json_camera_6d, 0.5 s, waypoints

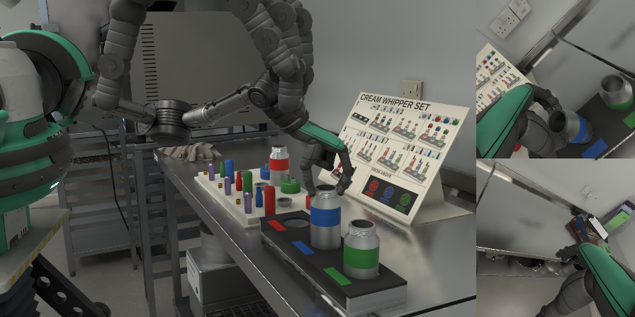R -26 -42 285, 3 97 24, 99 1 -14, 96, tips 15 -12 123, 21 106 124, 4 106 125, -13 107 122, -28 104 102. L 166 57 861, 4 97 25, -98 8 -18, 36, tips 15 -20 124, 24 -71 125, 7 -71 125, -10 -43 56, -22 -42 51. Base. Camera 426, -3 -97 -25
{"right": {"position": [-0.026, -0.042, 0.285], "rotation": [0.134, -0.245, 0.960, 0.991, 0.008, -0.137], "gripper": 0.096, "thumb": [0.015, -0.012, 0.123], "index": [0.021, 0.106, 0.124], "middle": [0.004, 0.106, 0.125], "ring": [-0.013, 0.107, 0.122], "little": [-0.028, 0.104, 0.102]}, "left": {"position": [0.166, 0.057, 0.861], "rotation": [0.197, 0.236, -0.952, -0.980, 0.082, -0.182], "gripper": 0.036, "thumb": [0.015, -0.020, 0.124], "index": [0.024, -0.071, 0.125], "middle": [0.007, -0.071, 0.125], "ring": [-0.010, -0.043, 0.056], "little": [-0.022, -0.042, 0.051]}, "base": [0.000, 0.000, 0.000]}

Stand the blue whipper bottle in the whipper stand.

{"right": {"position": [-0.027, -0.043, 0.285], "rotation": [0.134, -0.245, 0.960, 0.991, 0.008, -0.137], "gripper": 0.096, "thumb": [0.015, -0.012, 0.123], "index": [0.021, 0.106, 0.124], "middle": [0.004, 0.106, 0.125], "ring": [-0.013, 0.107, 0.122], "little": [-0.028, 0.104, 0.102]}, "left": {"position": [0.166, 0.070, 0.865], "rotation": [0.197, 0.236, -0.952, -0.980, 0.082, -0.182], "gripper": 0.022, "thumb": [0.019, -0.057, 0.111], "index": [0.022, -0.051, 0.119], "middle": [0.006, -0.052, 0.118], "ring": [-0.011, -0.043, 0.055], "little": [-0.021, -0.041, 0.051]}, "base": [0.000, 0.000, 0.000]}
